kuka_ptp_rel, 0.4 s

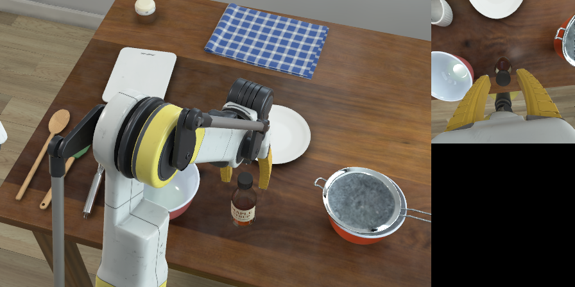R joints 56 19 139 0 90 166, 283 -368 923, 0 0 -100, -66 -75 0, 62. Torso joints 92. Camera -349 39 2026, 54 -29 -79, -48 -88 -1

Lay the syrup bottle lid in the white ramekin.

PTP_REL {A1 -0.01, A2 0.33, A3 0.44, A4 0.00, A5 0.00, A6 0.17}
GRIP(22.2)
